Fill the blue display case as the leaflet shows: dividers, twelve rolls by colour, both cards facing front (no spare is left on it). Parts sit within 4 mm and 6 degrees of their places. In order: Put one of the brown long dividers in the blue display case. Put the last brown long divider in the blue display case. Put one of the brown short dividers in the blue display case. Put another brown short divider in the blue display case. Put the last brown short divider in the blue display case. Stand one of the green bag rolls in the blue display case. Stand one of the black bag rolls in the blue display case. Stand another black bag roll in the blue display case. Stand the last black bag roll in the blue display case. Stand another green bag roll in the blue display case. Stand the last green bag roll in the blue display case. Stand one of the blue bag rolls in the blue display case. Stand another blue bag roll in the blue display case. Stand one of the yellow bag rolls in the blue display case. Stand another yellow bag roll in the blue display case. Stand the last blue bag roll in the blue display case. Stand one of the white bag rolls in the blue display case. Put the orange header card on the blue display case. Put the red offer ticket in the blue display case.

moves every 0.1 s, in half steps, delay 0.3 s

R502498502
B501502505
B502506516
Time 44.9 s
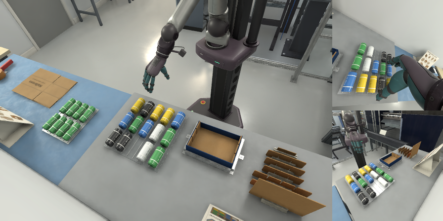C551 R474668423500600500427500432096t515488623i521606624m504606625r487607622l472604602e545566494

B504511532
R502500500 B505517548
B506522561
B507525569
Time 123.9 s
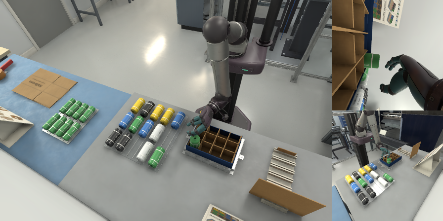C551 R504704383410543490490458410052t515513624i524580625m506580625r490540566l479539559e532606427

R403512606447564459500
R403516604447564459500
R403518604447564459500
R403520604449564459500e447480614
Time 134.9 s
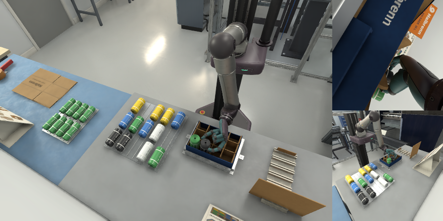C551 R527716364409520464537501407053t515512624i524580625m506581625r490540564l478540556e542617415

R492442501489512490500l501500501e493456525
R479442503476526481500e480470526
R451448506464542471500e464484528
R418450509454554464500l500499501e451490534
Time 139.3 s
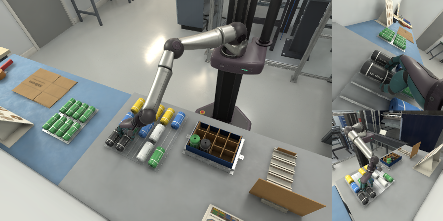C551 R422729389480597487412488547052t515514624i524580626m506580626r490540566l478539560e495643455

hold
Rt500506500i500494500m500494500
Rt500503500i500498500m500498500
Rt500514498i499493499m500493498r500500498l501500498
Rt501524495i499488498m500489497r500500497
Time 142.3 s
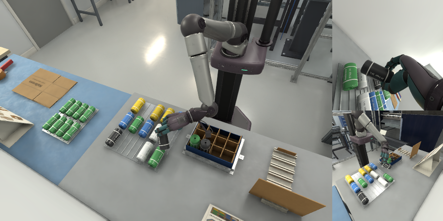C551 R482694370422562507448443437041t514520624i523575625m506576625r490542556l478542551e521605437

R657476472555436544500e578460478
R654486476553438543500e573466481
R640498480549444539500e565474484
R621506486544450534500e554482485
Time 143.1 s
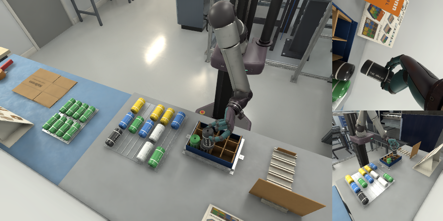C551 R532686358407524471528490404041t515520624i523575625m506576625r490542556l478542551e545594429

R502498502502498500500
hold
hold
hold
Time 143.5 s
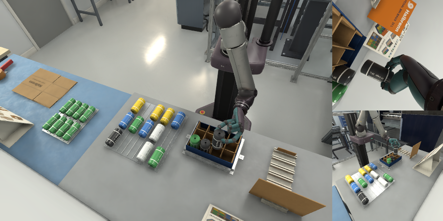C551 R539687358409521464537500407041t515520624i523575625m506576625r490542556l478542551e547594428

hold
R497500504
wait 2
R497498504
hold
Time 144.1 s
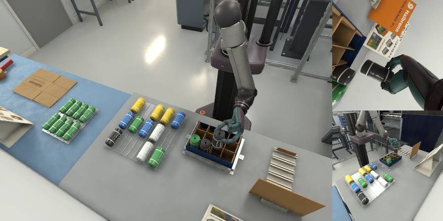C551 R538687358409521464537500407041t515520624i523575625m506576625r490542556l478542551e547594429

hold
R500522500
R502546500500500498500
R502570500
R500576500e486570454
R498576502
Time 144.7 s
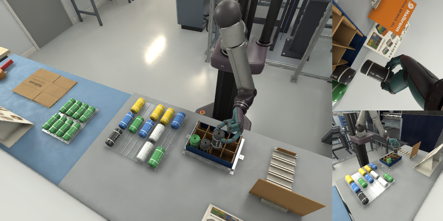C551 R538689358409521464537500407041t515520624i523575625m506576625r490542556l478542551e547596426

R500570502
R499572504
R499574504
R499564504
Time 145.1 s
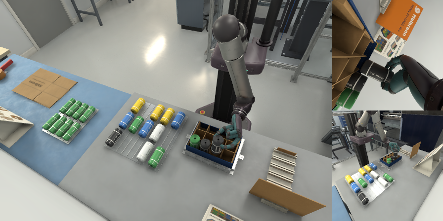C551 R538702357409522464537500407041t515520624i523575625m506576625r490542556l478542551e545608419

R500548502
R500526502
Rt504533489r500501500
hold
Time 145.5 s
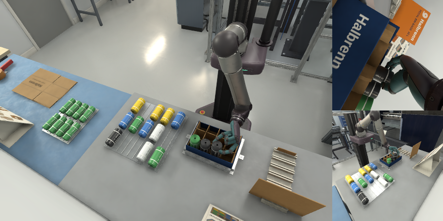C551 R538714357409522464537500407041t515520624i523575625m506576625r490542556l478542551e545618413

hold
Rt502517497i499491499m500491498
Rt499500500i500499500m500499500r500499500
Rt500498500i500502500m500502500
Rt500496500i500504500m500504500
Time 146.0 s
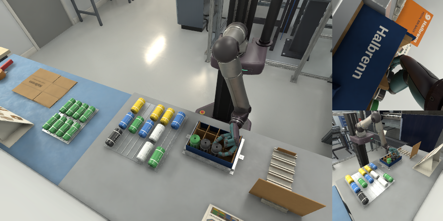C551 R539717357409522464537500407041t515520624i523575625m506576625r490543556l478542551e545619412

Rt500493500i500507500m500507500r500499502l500499501
Rr500499504l501498505
Rt500497500i500501500m500502500l500499503
Rr500499506l501498504
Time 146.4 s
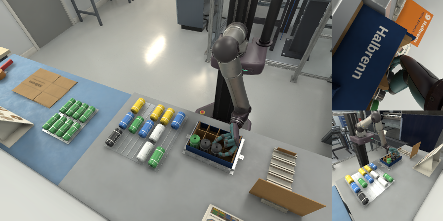C551 R539717357409522464537500407048t515516624i523578625m506579625r490542556l478542551e545619412

Rt501501500m501498500l501498503
Rr500499505
R500486502r500500502l500500502e491490507
R500462502t500501500r500500502
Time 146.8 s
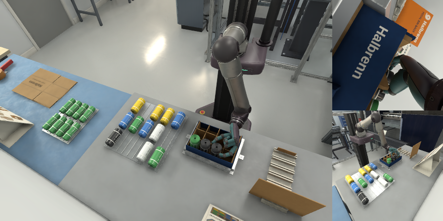C551 R539717357409522464537500407055t514511624i523581626m506582625r490540562l478539556e545619412

R494442503493508495500l500500501
R483434506482520485500l500500501
R454438510469536476500
R415444519458550466500e447484535
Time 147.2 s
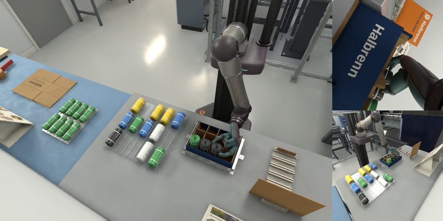C551 R539713357409522464537500407054t515512624i523581626m507581625r490540566l478539558e544615415

R377454528453558461500e425492545
R352468537449558461500e412498553
R341482541451558461500e414504555
R339494543452556463500e415508559
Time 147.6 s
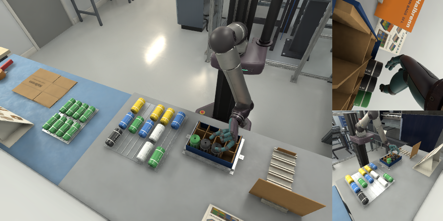C551 R530704360407530479515479403054t515512624i523581626m507581626r490540566l478539559e537611420

R339504543452556463500e419514560
R339510545452554465500e421520562
R338516547454554466500e425524565
R338518547454554464500e428526569
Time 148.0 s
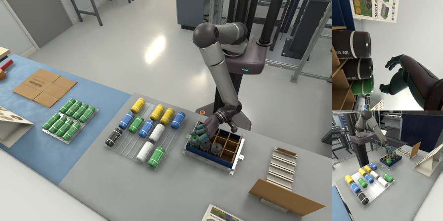C551 R503701367413549499475453415054t515512624i523581626m507581626r490540566l478539559e523612430

R338520547454554464500e432528570
R340522549454554464500e436532570
R340524549454554466500e440536569
R340526551454554464500e445544567
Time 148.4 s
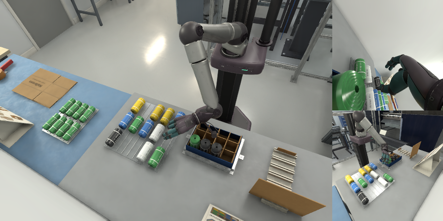C551 R476705375426567510440443444054t515512624i523581626m507581626r490540566l478539559e510616442

R340524551452554463500e451546564
R340524553452554463500e456552559
R342522554454554466500e461562551
R343522556454554466500
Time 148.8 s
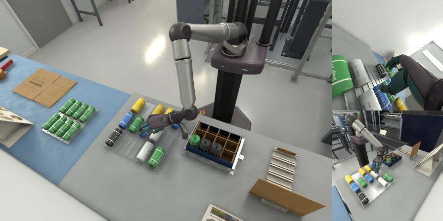C551 R449710383446584510416448483054t515512624i523581626m507581626r490540566l478539559e500623453

R354520551456550468500
R371518545460546470500
R404518536469536476500
R445522523480524483500
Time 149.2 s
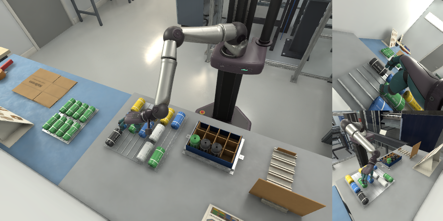C551 R423715392467594499408468524053t515512624i523581626m507581626r490540566l478539559e494634461

R476520511489512492500
R496512503
hold
hold
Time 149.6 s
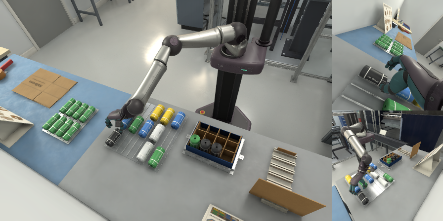C551 R407719397480597488412487546053t515513624i523581626m507581625r490540566l478539559e493644460

hold
hold
hold
R504498501
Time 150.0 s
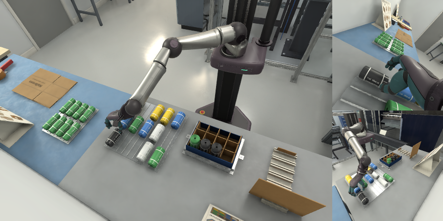C551 R407720397480597487413488547053t515513624i523581626m507581626r490540566l478539559e493644460

R506496499
hold
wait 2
R502514500
R502530502
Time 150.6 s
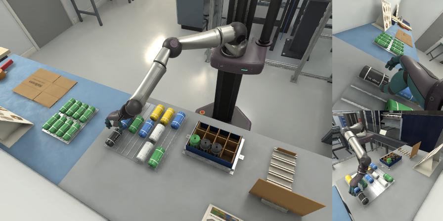C551 R407720397480597487413488547053t515513624i523581626m507581626r490540566l478539559e493644460

R502540502
R502538500
R504534501
R504530501
R504518501
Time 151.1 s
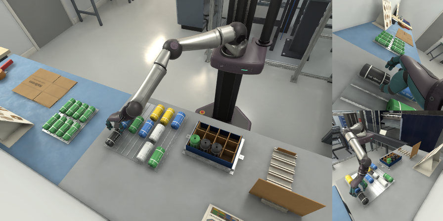C551 R407725397480597487413488547053t515513624i523581626m507581626r490540566l478539559e493648459

hold
hold
R502498502
hold
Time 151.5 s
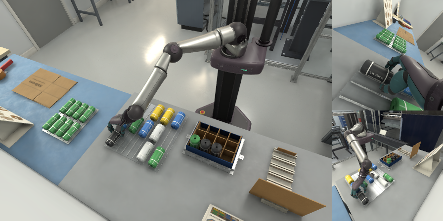C551 R407730397480597487413488547053t515513624i523581626m507581626r490540566l478539559e493650458

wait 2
Rt500512500i500488500m500488500
Rt500508499i500496499m500496499r500500499
Rt500503500i500499500m500496500r500501500
Rt500507499i500495499m499496499
Rt501520496i499488498m499488497r500500498l501501498
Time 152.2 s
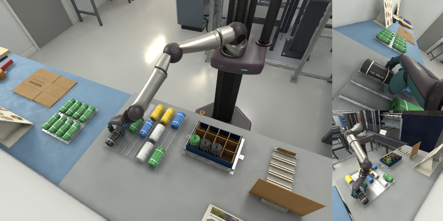C551 R407730397480597487413488547045t515517625i524576626m507576626r490540566l478539559e493651458

Rt503532491i499481496m499483494r500500497
Rt503534490i498482496m499483494l501501497
Ri498482496m500483494r500500497
Rt503534490m500483495r500500497l501500498
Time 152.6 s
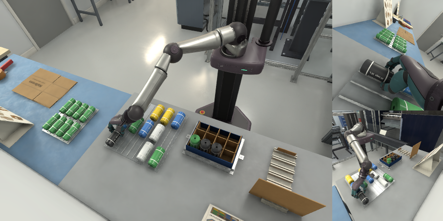C551 R407730397480597487413488547042t515518624i524575625m506575625r490540564l479539558e493651458

Rl500500498
Rt503534489r500500497l500500498
hold
R502486500r500501497l500501498
R502466500
R508448499502496502500
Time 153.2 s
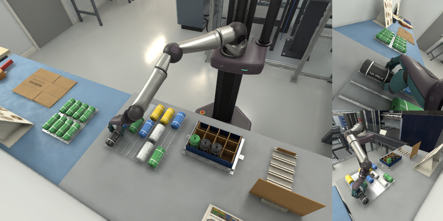C551 R407730397480597487413488547041t515519624i523575625m507575625r490540560l479540554e493651458

R519446494507490507500r500501498l500501498
R545446484516480514500
R579450468527468524500
R613448456536458531500r499501499e515420492
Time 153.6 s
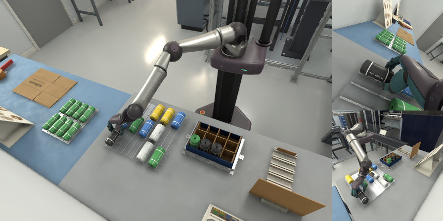C551 R407725397479597487412487546041t515519624i523575625m507575625r490541558l479541552e493646460

R638448448540452536500e525416481
R649446445542450536500e532420470
R652446446542448536500e540424459
R654446448542448534500e545432453
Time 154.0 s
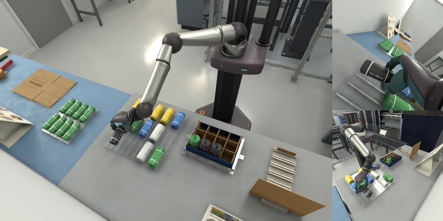C551 R420717391467594498408469525041t515519624i523575625m507575625r490542556l478542551e495632459

R654448448542450534500e549438448
R654448450542450534500e554444445
R656448452542450534500e558448443
R655450454542450534500e562452446
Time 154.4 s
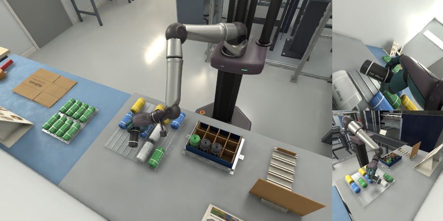C551 R445707382447585507415448487041t515519624i523575625m507575625r490543556l478542551e502620452

R655452454542450534500e564454446
R655454456544452534500e568458446
R655456456544452534500e571460449
R657460458544450534500e573462453
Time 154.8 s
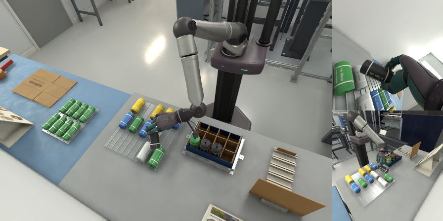C551 R471698374429570508436441451041t515519624i524575625m507575625r490543556l478542551e513611443

R657464460544450534500e574464457
R657466460544450534500e576466460
R657470460544450536500e577470464
R656478462546448536500e577474466
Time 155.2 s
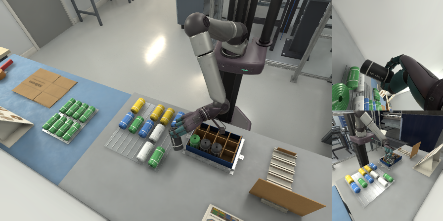C551 R497690366415553501467448421041t515519624i524575625m507575625r490543556l478542551e525604435

R656486464546448536500e577478470
R647496469544450536500e572482471
R635504471538456531500e564490474
R608510478533462527500t504534489e549498478
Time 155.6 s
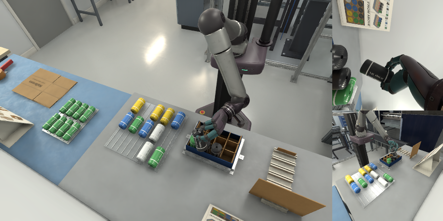C551 R523685358408535486503468405041t515519624i524575625m507575625r490543556l478542551e538599429

R579514484526472520500
R550510490516480514500
R525506497
hold
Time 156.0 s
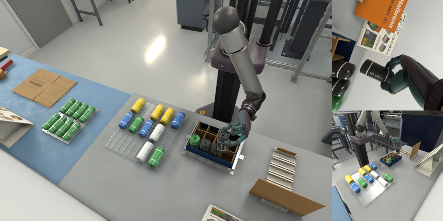C551 R546686352408523468531493405041t515519624i524575625m507575625r490543556l478542551e548598425

hold
hold
hold
hold
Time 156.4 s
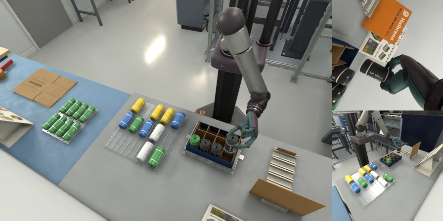C551 R550687351409521464537500407041t516519624i524575625m507575625r490543556l478542551e549598424

R496498503
R493500505
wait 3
R500522500502500500500
R502546498504500499500
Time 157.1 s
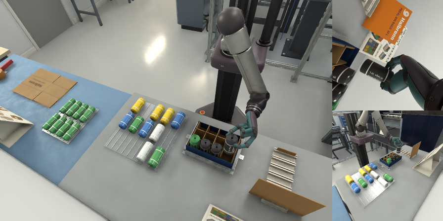C551 R550687351409521464537500407041t516519624i524575625m507575625r490543556l478542551e549598424

R502568498
R502574500e497562459
R499574504e497566459
R499570504e497564463
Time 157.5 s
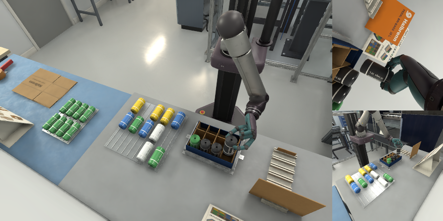C551 R550694351409522464537501407041t516519624i524575625m507575625r490543556l478542551e549602420

R499570504e501564466
R500572502e504566466
R500564502e504558472
R500548502e503544480
